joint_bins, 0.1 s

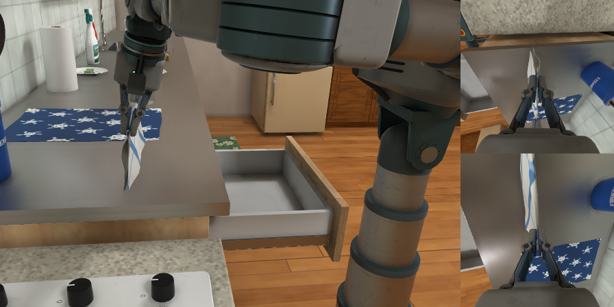R joints 104 49 -102 104 -88 69 -38, 536 -197 1066, 24 18 -95, 97 2 25, 2. L joints 97 23 -93 96 -95 75 -16, 528 3 1066, 23 -18 -96, 97 2 23, 2. Torso joints 417. Base. Camera 431 672 1290, -11 -92 -38, -99 10 4

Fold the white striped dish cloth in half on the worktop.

128 128 128 128 128 128 128 3 128 128 128 129 127 128 129 0 128 128 128 128
